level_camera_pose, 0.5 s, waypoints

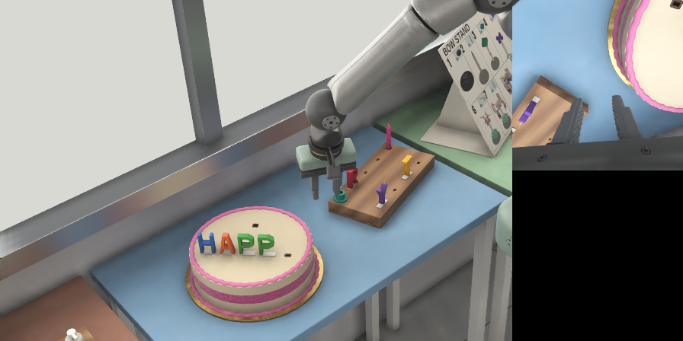R 47 951 1298, -4 98 20, -98 -1 -17, 34. Camera 1882, -6 56 82, 99 10 0
R512738575496598520402499483034

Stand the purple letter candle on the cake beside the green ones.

R535744593511598518416500554034
